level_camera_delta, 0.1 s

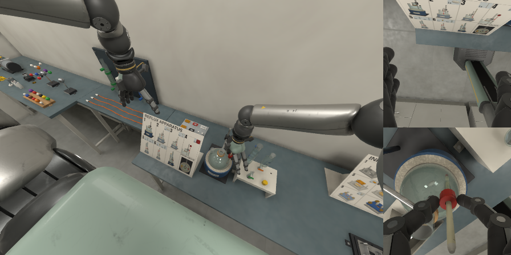R 213 637 330, 0 100 -3, 38 -2 -93, 21, tips 0 -19 145, 23 102 130, 0 20 147, -23 102 130. L -205 344 402, 0 100 0, 90 0 -43, 126, tips 0 76 145, 23 -74 147, 0 -74 147, -23 -74 147. Base. Camera 832, 0 77 64, 100 0 0

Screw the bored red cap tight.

R501501500500532499481t500517492i500496503m500470486r500496503 L500500500 B500500500
